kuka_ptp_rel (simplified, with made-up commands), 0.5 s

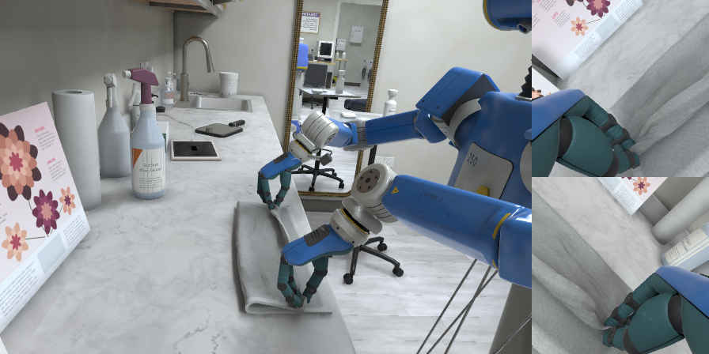R joints 40 56 -39 124 42 -84 55, 537 -167 943, 0 0 -100, 99 10 0, 0, tips 14 37 125, 21 51 126, 2 49 125. L joints 60 77 -67 133 46 -74 83, 501 210 942, -1 0 -100, -99 -10 1, 0, tips 17 -36 125, 22 -52 126, 8 -51 126. Torso joints 605. Base. Camera 595 762 1349, -4 -94 -34, -100 1 8

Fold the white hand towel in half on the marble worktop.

R: SET_thumb({thumb_x -2.5, thumb_y -16.4, thumb_z 9.7})
R: SET_index({index_x 1.0, index_y 14.0, index_z 7.7})
R: SET_middle({middle_x -1.3, middle_y 10.0, middle_z 4.4})
L: PTP_REL {A1 -0.11, A2 0.06, A3 -0.02, A4 -0.17, A5 -0.05, A6 0.22, A7 -0.14}
L: GRIP(0.0)
L: SET_thumb({thumb_x -1.7, thumb_y 14.8, thumb_z 8.0})
L: SET_index({index_x 1.2, index_y -14.0, index_z 7.0})
L: SET_middle({middle_x -1.1, middle_y -9.4, middle_z 3.3})
